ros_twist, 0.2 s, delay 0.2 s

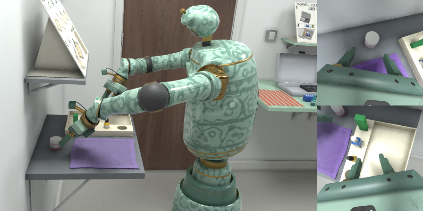R 527 -36 104, 43 33 -84, 61 -79 0, 50. L 619 239 58, 62 -23 -75, -35 -94 0, 78. Base. Camera 298 1506 679, -1 -94 -34, -100 -2 8

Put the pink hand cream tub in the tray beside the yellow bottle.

right_twist: {linear: {x: 0.000, y: 0.000, z: 0.000}, angular: {x: 0.00, y: 0.00, z: 0.00}}
right_gripper: {position: 0.050}
left_twist: {linear: {x: 0.119, y: -0.042, z: -0.038}, angular: {x: 0.00, y: 0.01, z: 0.04}}
left_gripper: {position: 0.066}
cmd_vel: {linear: {x: 0.000, y: 0.000}, angular: {z: 0.00}}
